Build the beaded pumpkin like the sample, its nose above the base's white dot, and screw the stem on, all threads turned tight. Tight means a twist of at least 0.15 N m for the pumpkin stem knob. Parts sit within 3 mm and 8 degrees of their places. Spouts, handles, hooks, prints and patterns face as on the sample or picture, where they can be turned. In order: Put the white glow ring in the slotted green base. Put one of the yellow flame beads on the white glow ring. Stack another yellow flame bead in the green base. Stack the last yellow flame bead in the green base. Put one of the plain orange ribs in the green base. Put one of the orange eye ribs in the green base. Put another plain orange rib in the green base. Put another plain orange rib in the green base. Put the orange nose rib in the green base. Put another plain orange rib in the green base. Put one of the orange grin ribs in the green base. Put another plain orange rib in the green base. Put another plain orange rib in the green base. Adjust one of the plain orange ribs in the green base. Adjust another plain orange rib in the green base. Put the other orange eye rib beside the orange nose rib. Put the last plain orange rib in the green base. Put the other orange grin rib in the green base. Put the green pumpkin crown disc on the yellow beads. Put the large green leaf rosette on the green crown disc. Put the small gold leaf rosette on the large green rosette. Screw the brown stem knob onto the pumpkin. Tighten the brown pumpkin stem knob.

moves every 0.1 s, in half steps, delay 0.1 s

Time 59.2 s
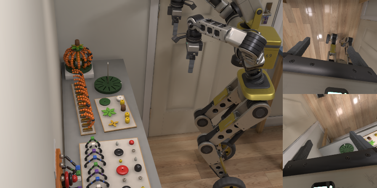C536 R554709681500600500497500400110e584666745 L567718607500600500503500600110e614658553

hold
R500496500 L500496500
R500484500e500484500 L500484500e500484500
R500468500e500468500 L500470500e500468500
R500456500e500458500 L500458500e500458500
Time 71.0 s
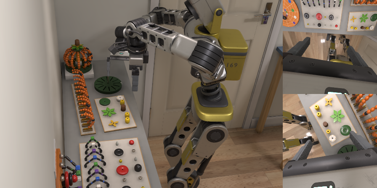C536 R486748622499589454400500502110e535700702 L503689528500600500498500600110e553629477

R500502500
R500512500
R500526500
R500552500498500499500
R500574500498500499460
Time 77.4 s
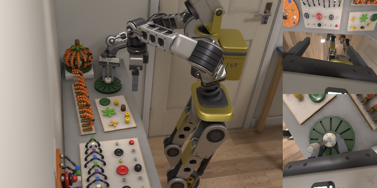C536 R468780656495588453401500512036e537708699 L503689528500600500498500600110e553629477

R499512502
hold
hold
R500500500
R500500500500500500510
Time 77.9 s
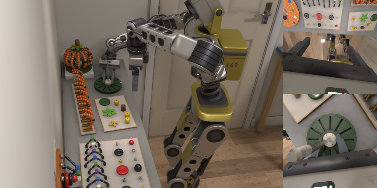C536 R468782656495588453401500512037e537709698 L503689528500600500498500600110e553629477

hold
hold
hold
R500498500
R500486500
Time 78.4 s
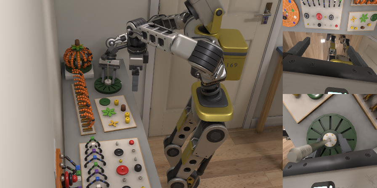C536 R468782656495588453401500512047e537709698 L503689528500600500498500600110e553629477

R498468499
R498440495500498500500
R499416488500494500500
R501408470500484500500
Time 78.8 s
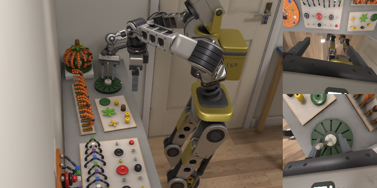C536 R467772655495588453401500510047e537706700 L503689528500600500498500600110e553629477

R500412447500474500500e471472495
R501430421500470500500
R506454406501470498495
R518486400501470498500
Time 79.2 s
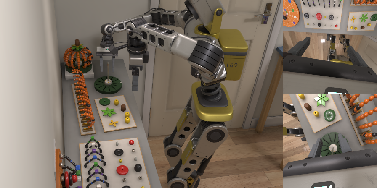C536 R468755642504588453400500492047e532701699 L503689528500600500498500600110e553629477

R528514403500470500500
R548544412498468499500
R562566423498468499500
R570570440500476500500
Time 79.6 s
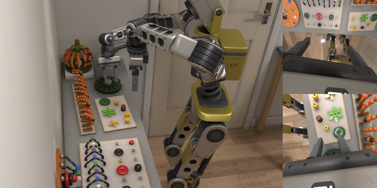C536 R476761622515588456405501469042e525705691 L503689528500600500498500600110e553629477

R569562455500488500500
R551544471500496500500
R533526482
R513512491
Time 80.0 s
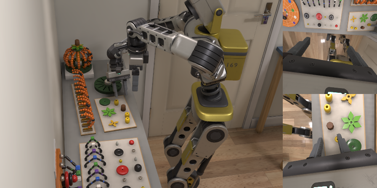C536 R488772614519588457408501460042e527712689 L503689528500600500498500600110e553629477

hold
hold
hold
R497490501499498502500
R493484501499494502500
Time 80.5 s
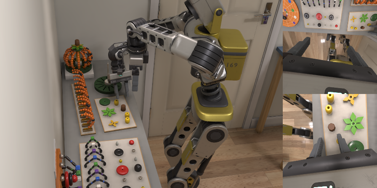C536 R490773612519588457408501461042e527713689 L503689528500600500498500600110e553629477

R478490501500480500500
R465500499501464498500
R468508498500466500500
R478512501500476500500
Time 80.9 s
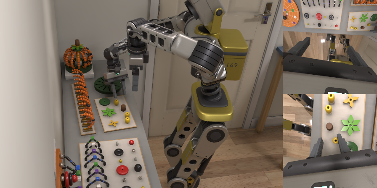C536 R485771612525588460415500447042e523712684 L503689528500600500498500600110e553629477

R488510501500486500500
hold
hold
hold
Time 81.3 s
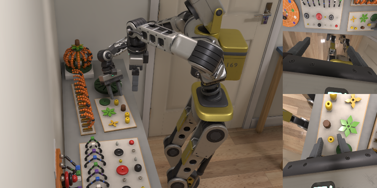C536 R482773612530588463422500437042e519712680 L503689528500600500498500600110e553629477

R500510500
R500522500
R500536500
R502546501
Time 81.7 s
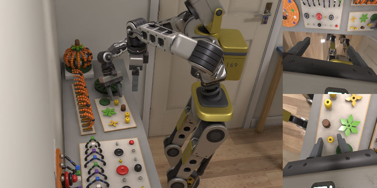C536 R482776612529588463422500438042e520713679 L503689528500600500498500600110e553629477

R502540501
R500528500
R500514500
hold
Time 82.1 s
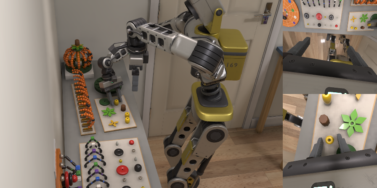C536 R482783612529588463422500438042e520716677 L503689528500600500498500600110e553629477

hold
R500500500500502500460
R500500500500502500460
R500500500500500500469
hold
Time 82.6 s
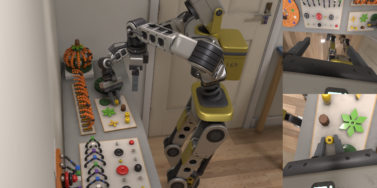C536 R482784612529588463421500438023e520716677 L503689528500600500498500600110e553629477

hold
hold
R500486500
R499472502
R495452515
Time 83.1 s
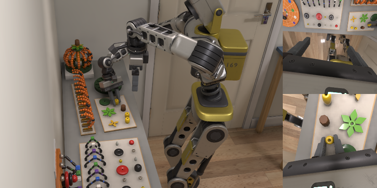C536 R482782612529588463422500438023e520716677 L503689528500600500498500600110e553629477

R492436532
R486424555500506500500
R482418573500514500500
R475416583500520500500
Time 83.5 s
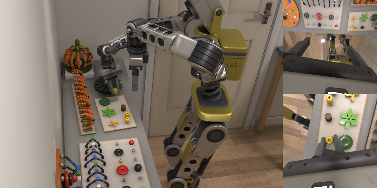C536 R480768621527589462420500441023e521710684 L503689528500600500498500600110e553629477

R472416584501522498500
R469420587499524497500
R468428589500524500500
R470446588500518500500
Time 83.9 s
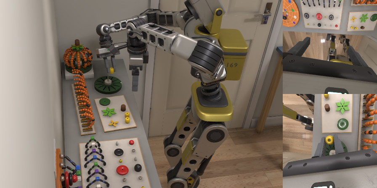C536 R473750640521588458410500456023e526700695 L503689528500600500498500600110e553629477

R473466578500514500500
R480488557
R488502534
R495504515
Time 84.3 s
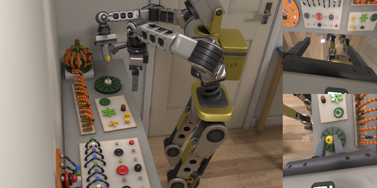C536 R468744655517588456407500463023e528696699 L503689528500600500498500600110e553629477

hold
hold
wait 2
R500502500507500503500
R500504500515500507500
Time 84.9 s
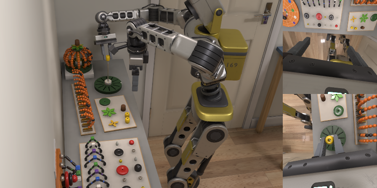C536 R468744656517588456407500463023e528696699 L503689528500600500498500600110e553629477

R501504503517500510500
R501502503515500509500
R500502500
hold
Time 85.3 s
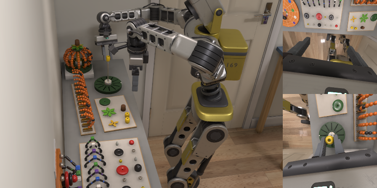C536 R468745656511594467407498463023e529695700 L503689528500600500498500600110e553629477

hold
hold
R500506500
R500514500502498501500
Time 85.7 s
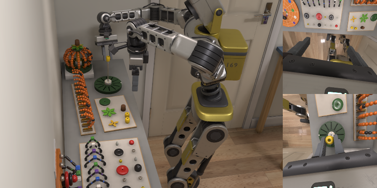C536 R468745656511594467407498463023e529695700 L503689528500600500498500600110e553629477

R500522500
R500528500
R499552502
R499570502
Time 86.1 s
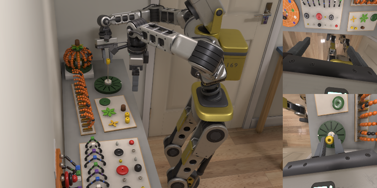C536 R468750656511594468408498462023e529696699 L503689528500600500498500600110e553629477

R499586502
R500588500500500500500
R500580500
R500568500
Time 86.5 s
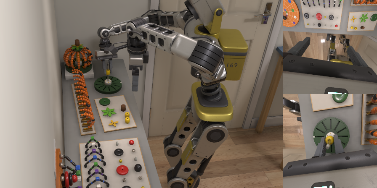C536 R468769656512594468407499462023e529702696 L503689528500600500498500600110e553629477

R500548500
R500528500
R502514501
hold
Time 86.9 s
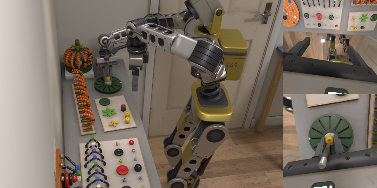C536 R468777656511594468407498462023e528706694 L503689528500600500498500600110e553629477

hold
R500506500500500500510
hold
R500498500
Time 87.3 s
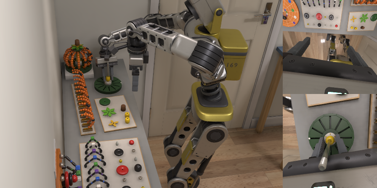C536 R468778656511594468407498462033e528707694 L503689528500600500498500600110e553629477

R500484500
R498468499
R499442497
R504422491
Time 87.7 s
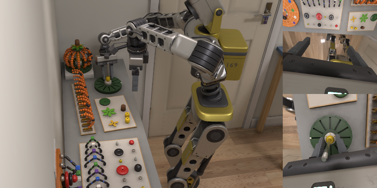C536 R468773656511594468407498462033e529705695 L503689528500600500498500600110e553629477

R511420472498500499500
R518434451497500497500
R526456424495500496500
R537478400494500495508
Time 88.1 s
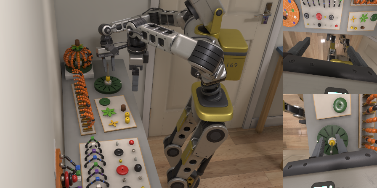C536 R471758648512593467407498462033e529700698 L503689528500600500498500600110e553629477

R547502385493500497500
R551518380493500497500e484522477
R553530381493500497500
R550534382493500497500
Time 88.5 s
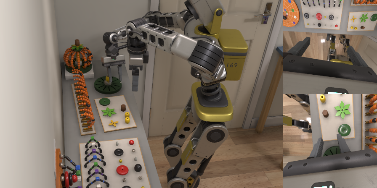C536 R481759623515591462407499462041e527703694 L503689528500600500498500600110e553629477

R552540383493500497500
R551540385493500497500
R543536397495500497500
R535532415496500498500
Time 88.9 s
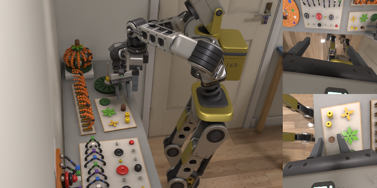C536 R493767598517589458407500462041e523712684 L503689528500600500498500600110e553629477

R522530444
R509526471498500499500
R502514492
hold
